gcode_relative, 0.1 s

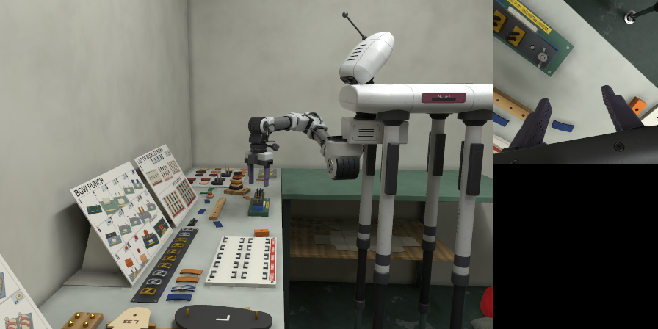R 563 -35 155, 0 0 -100, -79 61 0, 66. Base. Camera 481 1518 516, 8 -98 -18, -100 -8 -1

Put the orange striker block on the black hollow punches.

G91 G1 X-3.0 Y29.0 Z0.7 A-0.3 B-0.2 C7.4 S66.2
